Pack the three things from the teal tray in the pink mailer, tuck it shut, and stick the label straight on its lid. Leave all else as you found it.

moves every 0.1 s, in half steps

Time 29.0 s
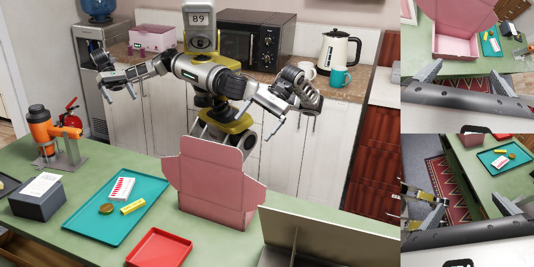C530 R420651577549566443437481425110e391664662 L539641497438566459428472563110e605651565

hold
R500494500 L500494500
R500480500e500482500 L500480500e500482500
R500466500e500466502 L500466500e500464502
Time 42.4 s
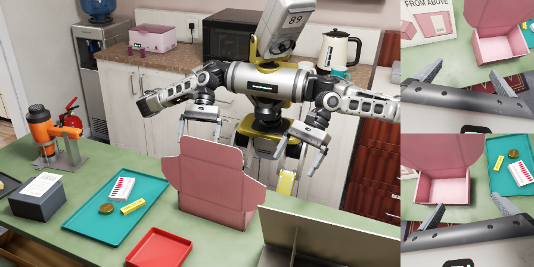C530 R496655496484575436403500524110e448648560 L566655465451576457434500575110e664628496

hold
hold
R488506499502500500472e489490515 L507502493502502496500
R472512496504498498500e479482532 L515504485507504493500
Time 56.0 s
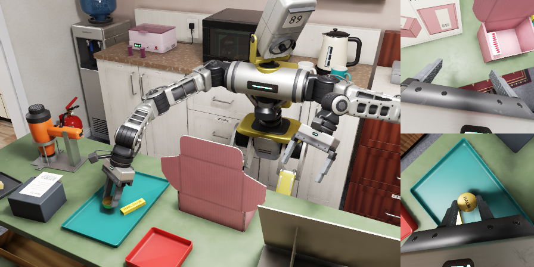C530 R430683461469592474435500576042e457640545 L572656460456582464437500577110e664627497

R567450543500496500500
R582462553
R588470557502494498500
R590468555502494498500
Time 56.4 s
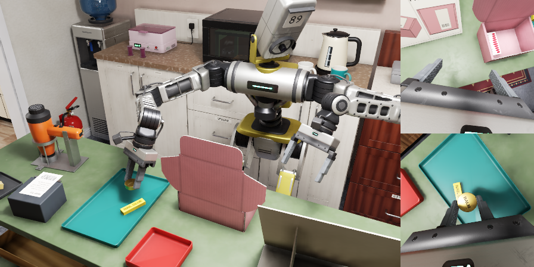C530 R447674472470591473433500574042e449640555 L571656460456582464437500577110e664627497

R592470551502494498500
R595472546502492500500
R600478532502490500500
R605482514500486498500
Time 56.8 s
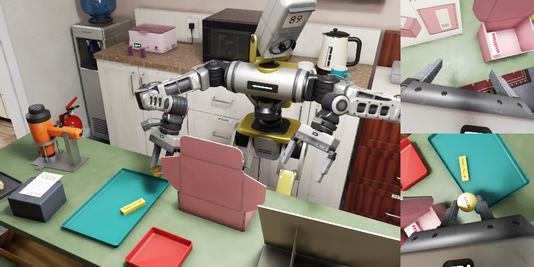C530 R468669481472592471428500569042e448639557 L572656460456582464436500577110e664627497

R609490493500482498500
R608496475502480500500
R605502462502478500500
R602504458500476498500
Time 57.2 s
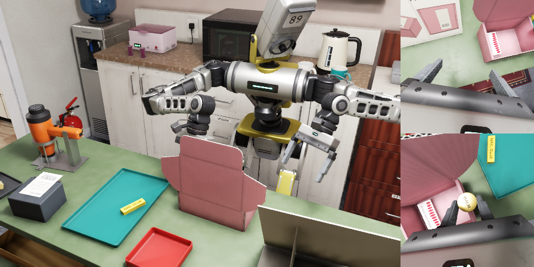C530 R491668475477592468418499557042e457639546 L572656460456582464436500577110e664627497

R596504457498476498500
R587504461498480500500
R569504469500484500500
R546502480500490500500
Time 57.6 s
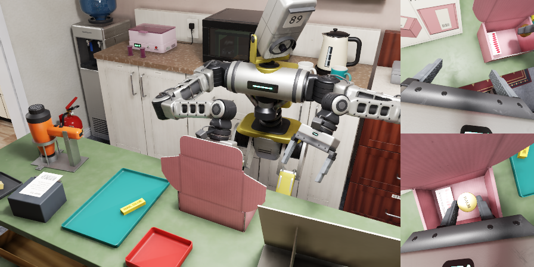C530 R507669467482592465411500546042e468638536 L572656460456582464436500577110e664627497

R525500490498494500500
R512500495
hold
hold
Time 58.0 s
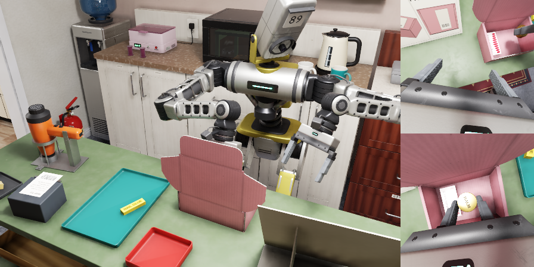C530 R510669466482592464410500544042e470638534 L572656460456582464437500577110e664627497

hold
R500514498
R498532496
R496558494
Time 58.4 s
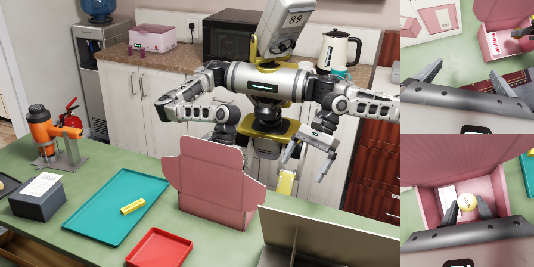C530 R510674465482592464410500544042e470640535 L572656460456582464436500577110e664627497

R495576492
R497578492
R498564494500498500500
R500540498
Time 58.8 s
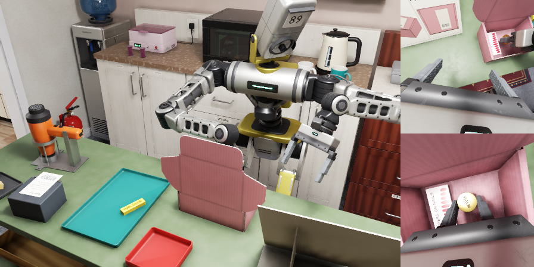C530 R509689464483592464410500543042e470647536 L572656460456582464436500577110e664627497

R500520500
R500508500
hold
hold
R500500500500500500510
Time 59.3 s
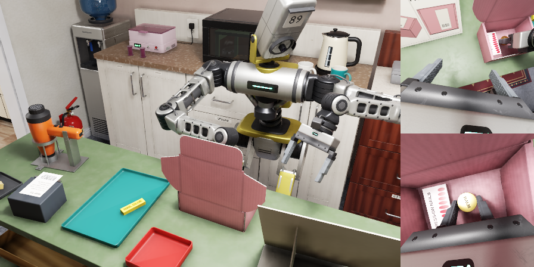C530 R509690464483592464410500543042e470648536 L572656460456582464436500577110e664627497

R500500500500500500509
hold
hold
R500498500
R500486502
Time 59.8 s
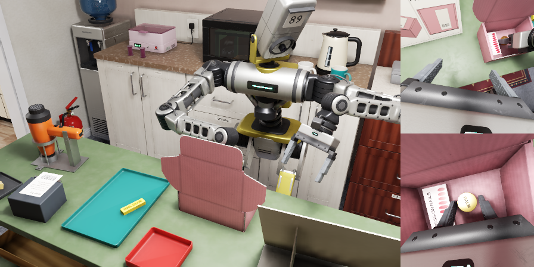C530 R509690464483592464410500543051e470648536 L572656460456582464436500577110e664627497

R502468504
R504438506
R503416510
R495406516500502500500
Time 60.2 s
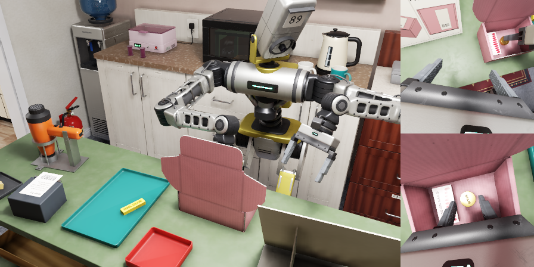C530 R510678465483592464410500543051e469643535 L572656460456582464437500577110e664627497

R476414522502506500500
R443448532502512498500
R413486539502516498500
R398506544502518498500
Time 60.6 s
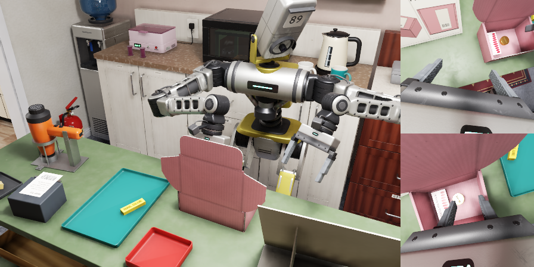C530 R498666472481592466413500550051e462638541 L572656460456582464437500577110e664627497

R398508546502520498500
R400506546502520500500
R398508544502520500500
R398508544502518498500
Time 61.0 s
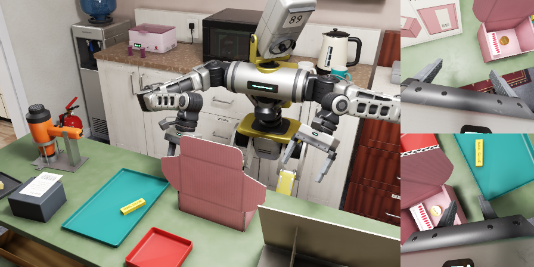C530 R476668482477592470422500562051e450639555 L572656460456582464437500577110e664627497

R398508542502518498500
R399512528502518498500
R401518504502518500500
R422526466502514500500
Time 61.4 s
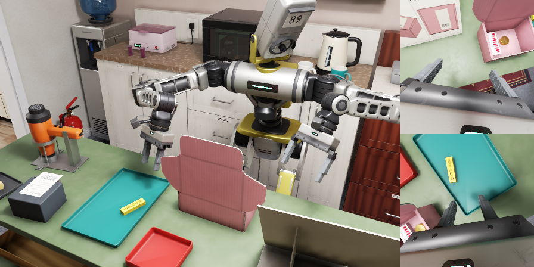C530 R454671487474593475431501572051e444640566 L572656460456582464437500577110e664627497

R449534430502510500500
R473536408
R487532407
R496524423
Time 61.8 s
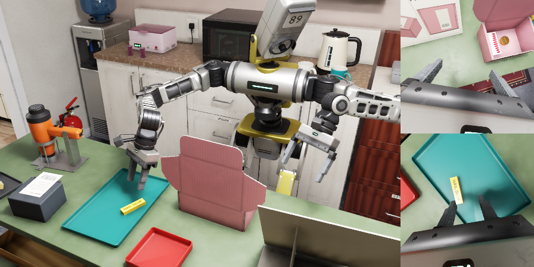C530 R447678471474594477434500575051e451641553 L572656460456582464436500577110e664627497

R500516446
R501510468
R501504482
hold
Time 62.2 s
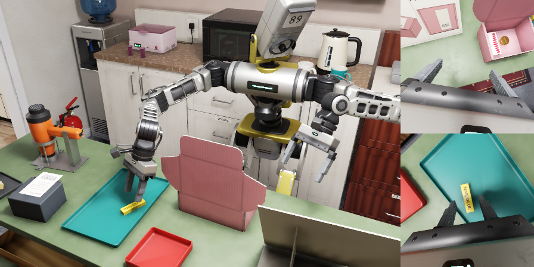C530 R446681463473594477434500575051e456640547 L572656460456582464436500577110e664627497

hold
hold
R498508496
R495520492
